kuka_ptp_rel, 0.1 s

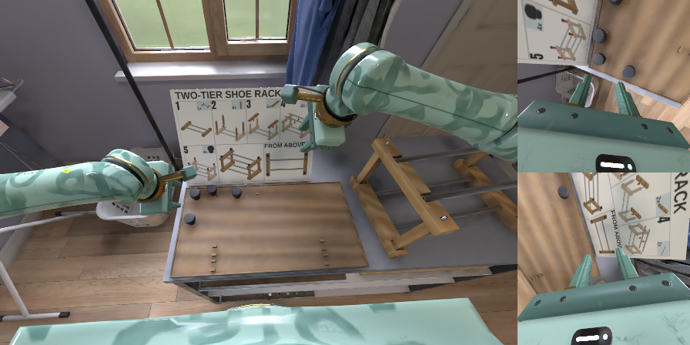R joints 78 43 -71 122 95 -105 18, 470 -126 253, 40 16 -90, 92 -3 40, 43. L joints 70 55 -90 130 71 -92 19, 407 202 125, 38 -5 -92, -92 -3 -38, 45. Torso joints 388. Base. Camera 124 2 595, 59 -4 -81, -5 -100 0

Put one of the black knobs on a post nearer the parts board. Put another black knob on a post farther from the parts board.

R: PTP_REL {A1 0.29, A2 -0.65, A3 -0.28, A4 -0.27, A5 0.10, A6 -0.40, A7 0.52}
L: PTP_REL {A1 -0.19, A2 0.58, A3 0.10, A4 -0.06, A5 -0.28, A6 0.77, A7 -0.72}
SET_base({forward 0.0, left -0.8, turn_left -0.05})
